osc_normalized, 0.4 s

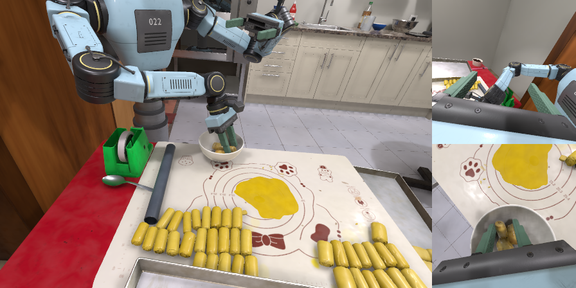R 498 23 56, 40 13 -91, 28 -96 -1, 37. L 416 115 388, 5 -100 -7, -99 -6 11, 110. Camera 885 -445 472, -58 59 -56, 68 73 7

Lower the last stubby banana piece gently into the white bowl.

[-0.013, -0.007, 0.140, 0.000, 0.000, 0.000, 0.33, 0.000, 0.000, 0.000, 0.000, 0.000, 0.000, -1.00]
